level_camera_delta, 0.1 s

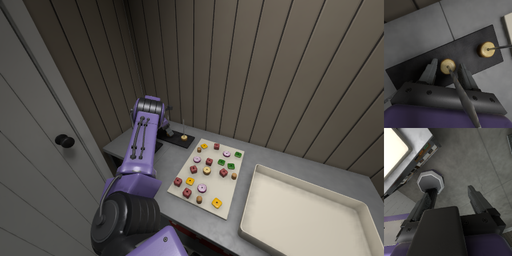R 497 263 -231, 0 100 0, 58 0 -82, 94. L -146 571 744, 32 93 20, 52 0 -85, 51. Base. Head 55 36. Camera 619, 0 59 81, 100 0 0

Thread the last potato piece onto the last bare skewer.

R500500499 L501433500 B500500500 E500500
